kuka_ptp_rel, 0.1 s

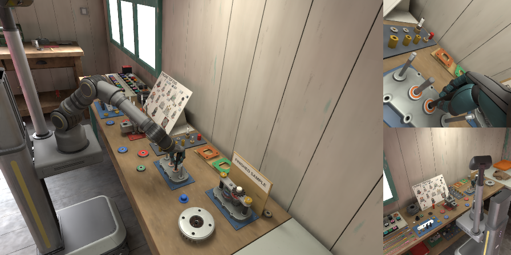R joints 51 38 -7 80 47 48 -82, 435 -383 80, 0 0 -100, 100 -3 0, 4, tips 13 31 105, 20 48 105, 5 47 106. Torso joints 461. Base. Camera 30 -1051 726, 50 70 -51, 84 -53 8

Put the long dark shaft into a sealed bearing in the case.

GRIP(0.0)
